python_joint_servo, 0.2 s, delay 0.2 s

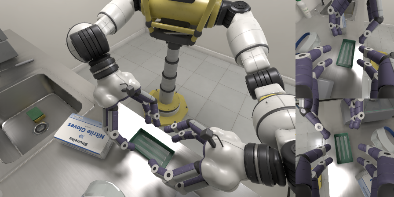R joints 80 6 -53 67 74 -82 75, 895 120 105, 22 55 -81, 93 -37 0, 101, tips 29 -64 235, 29 63 235, -29 63 235, -29 -63 235. L joints 75 23 -33 48 -86 101 -158, 922 238 105, -3 -77 -63, -100 4 0, 103, tips 29 65 235, 29 -64 235, -29 -64 235, -29 63 235. Torso joints 544. Camera 1114 250 598, -59 -26 -77, -41 91 0
right.servo_j([1.388, 0.098, -0.931, 1.161, 1.286, -1.432, 1.304])
right.gripper.move(0.101)
right.move_thumb(0.029, -0.064, 0.235)
right.move_index(0.029, 0.063, 0.235)
right.move_middle(-0.029, 0.063, 0.235)
right.move_ring(-0.029, -0.063, 0.235)
left.servo_j([1.305, 0.397, -0.580, 0.846, -1.505, 1.755, -2.758])
left.gripper.move(0.103)
left.move_thumb(0.029, 0.065, 0.235)
left.move_index(0.029, -0.064, 0.235)
left.move_middle(-0.029, -0.064, 0.235)
left.move_ring(-0.029, 0.063, 0.235)
torso.move(0.544)

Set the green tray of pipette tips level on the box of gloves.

right.servo_j([1.335, 0.108, -0.963, 1.180, 1.267, -1.372, 1.296])
right.gripper.move(0.081)
right.move_thumb(0.029, -0.051, 0.235)
right.move_index(0.029, 0.050, 0.235)
right.move_middle(-0.029, 0.050, 0.235)
right.move_ring(-0.029, -0.050, 0.235)
left.servo_j([1.244, 0.399, -0.583, 0.873, -1.509, 1.717, -2.782])
left.gripper.move(0.082)
left.move_thumb(0.029, 0.051, 0.235)
left.move_index(0.029, -0.051, 0.235)
left.move_middle(-0.029, -0.051, 0.235)
left.move_ring(-0.029, 0.051, 0.235)
torso.move(0.543)
